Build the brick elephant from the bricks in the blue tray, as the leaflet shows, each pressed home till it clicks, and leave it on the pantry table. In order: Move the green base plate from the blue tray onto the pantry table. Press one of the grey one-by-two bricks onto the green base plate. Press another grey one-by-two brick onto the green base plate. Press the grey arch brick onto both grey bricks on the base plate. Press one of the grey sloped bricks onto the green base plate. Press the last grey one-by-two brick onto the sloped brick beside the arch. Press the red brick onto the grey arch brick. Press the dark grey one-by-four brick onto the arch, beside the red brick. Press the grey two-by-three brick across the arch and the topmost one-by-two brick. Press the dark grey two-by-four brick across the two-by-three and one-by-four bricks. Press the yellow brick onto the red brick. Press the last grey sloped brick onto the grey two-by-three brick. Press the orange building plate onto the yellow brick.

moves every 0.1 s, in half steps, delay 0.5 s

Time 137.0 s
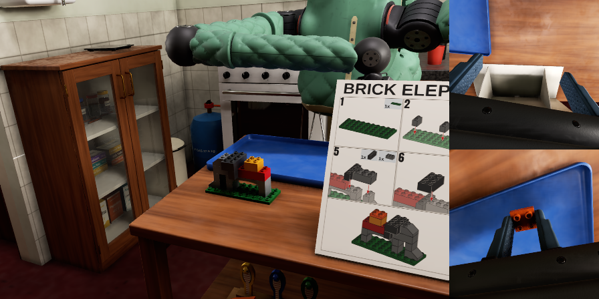C520 R583588491500600500581499442031e469523545 L621523441500600500580500440110e739493478

R404474450
R404474450500496500500
R404472450
R406474451499496502500
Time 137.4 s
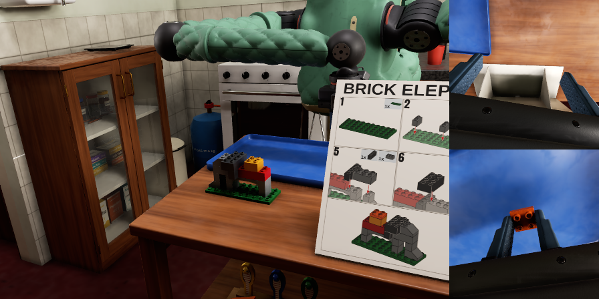C520 R564582481501600500583500444031e460520552 L621523441500600500580500440110e739493478

R402476450497496501500
R406482451498496499500
R408492452500496500500
R413502455499496502500
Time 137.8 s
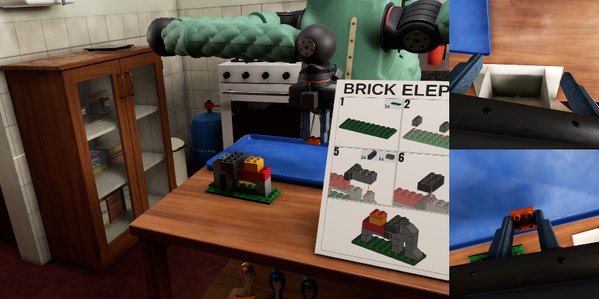C520 R545577469500600500584500446031e455517558 L621523441500600500580500440110e739493478

R432510466
R456510481
R479504492
hold
